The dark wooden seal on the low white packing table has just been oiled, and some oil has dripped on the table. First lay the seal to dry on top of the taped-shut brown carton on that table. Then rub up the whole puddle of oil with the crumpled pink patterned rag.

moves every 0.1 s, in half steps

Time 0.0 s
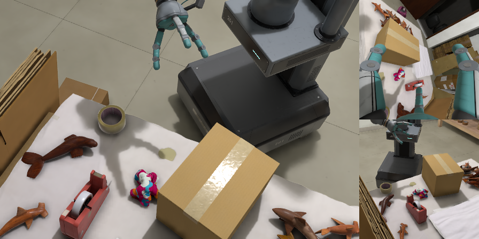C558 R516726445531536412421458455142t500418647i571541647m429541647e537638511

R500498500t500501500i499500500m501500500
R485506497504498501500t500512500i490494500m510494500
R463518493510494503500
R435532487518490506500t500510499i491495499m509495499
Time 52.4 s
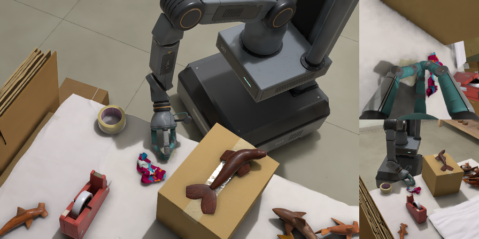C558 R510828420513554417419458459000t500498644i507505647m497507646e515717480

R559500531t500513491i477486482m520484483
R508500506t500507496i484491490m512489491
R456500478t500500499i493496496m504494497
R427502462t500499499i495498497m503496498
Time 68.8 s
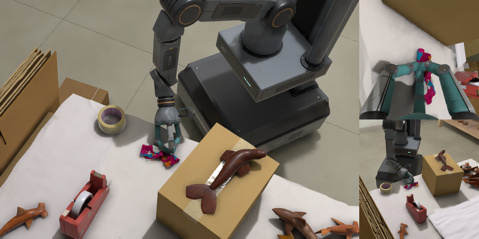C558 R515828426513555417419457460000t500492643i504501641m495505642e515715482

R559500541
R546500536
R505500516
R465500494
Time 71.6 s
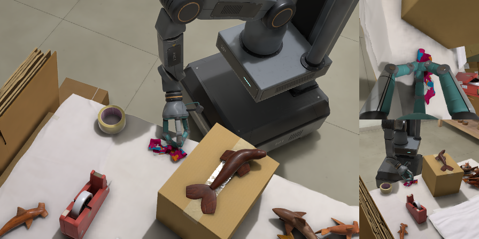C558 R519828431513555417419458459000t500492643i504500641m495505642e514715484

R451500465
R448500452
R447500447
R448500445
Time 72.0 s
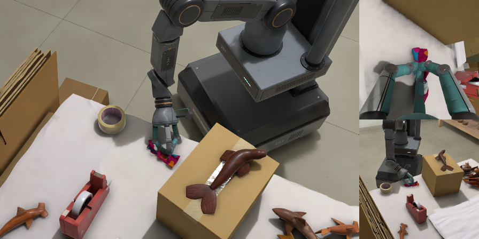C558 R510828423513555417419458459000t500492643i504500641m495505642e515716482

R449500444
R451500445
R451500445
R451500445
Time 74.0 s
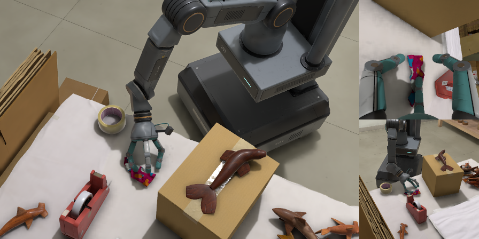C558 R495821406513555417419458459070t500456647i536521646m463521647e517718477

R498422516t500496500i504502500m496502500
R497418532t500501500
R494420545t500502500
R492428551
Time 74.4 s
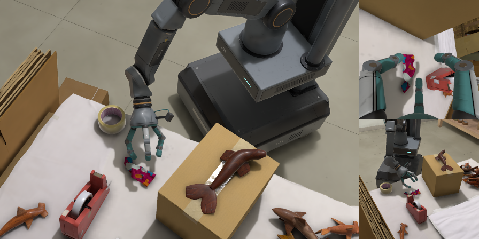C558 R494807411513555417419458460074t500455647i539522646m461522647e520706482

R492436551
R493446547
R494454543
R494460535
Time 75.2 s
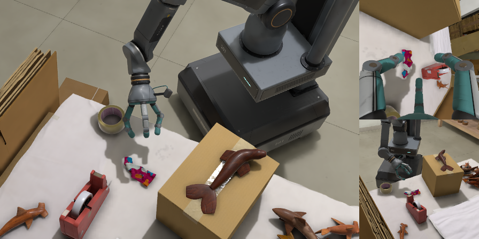C558 R492795422513555417419458459074t500455647i539522646m461522647e523694493

hold
hold
hold
hold
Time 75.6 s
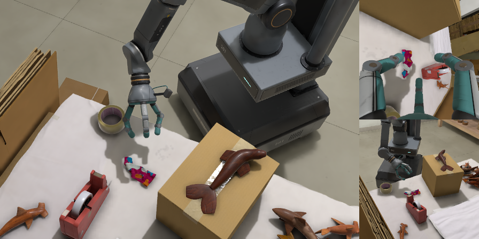C558 R492795422513555417419458459074t500455647i539522646m461522647e523694493

hold
hold
hold
hold
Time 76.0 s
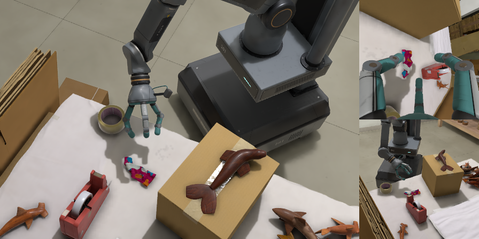C558 R492795422513555417419458459074t500455647i539522646m461522647e523694493

hold
hold
hold
hold
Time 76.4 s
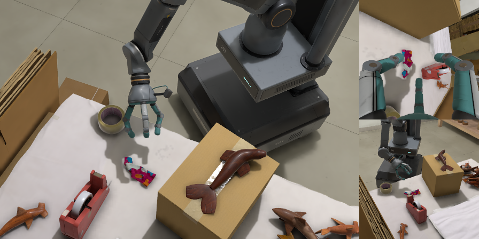C558 R492795422513555417419458459074t500455647i539522646m461522647e523694493

hold
hold
hold
hold
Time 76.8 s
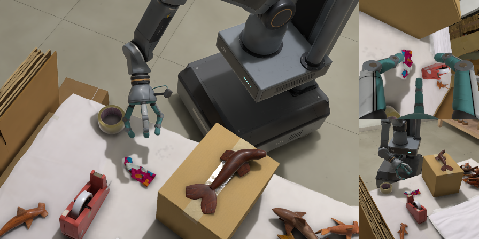C558 R492795422513555417419458459074t500455647i539522646m461522647e523694493

done
